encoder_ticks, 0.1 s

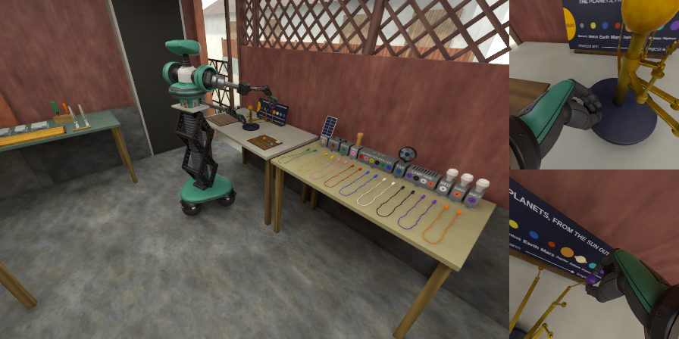R joints 66 39 -69 48 50 -51 38, 661 -397 993, -1 0 -100, 92 -38 -1, 9, tips 15 30 124, 15 64 126, 6 45 64, -10 42 57, -22 41 52. L joints 28 -8 -66 59 -18 -46 106, 453 -198 841, 13 -52 -85, -97 -26 0, 6, tips 15 -36 124, 24 -57 125, 6 -57 125, -10 -41 66, -22 -39 60. Torso joints 412. Base. Camera -1255 -1616 1659, 68 51 -53, 60 -80 -1
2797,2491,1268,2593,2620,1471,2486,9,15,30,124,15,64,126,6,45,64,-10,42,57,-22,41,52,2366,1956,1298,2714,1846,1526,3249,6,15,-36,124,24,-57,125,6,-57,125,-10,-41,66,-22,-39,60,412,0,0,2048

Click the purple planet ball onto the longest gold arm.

2795,2476,1268,2565,2623,1484,2475,0,15,38,122,16,56,124,6,45,65,-10,42,58,-21,41,52,2368,1947,1298,2680,1847,1541,3255,14,15,-36,125,24,-57,126,7,-73,132,-10,-41,66,-21,-39,60,412,0,0,2048
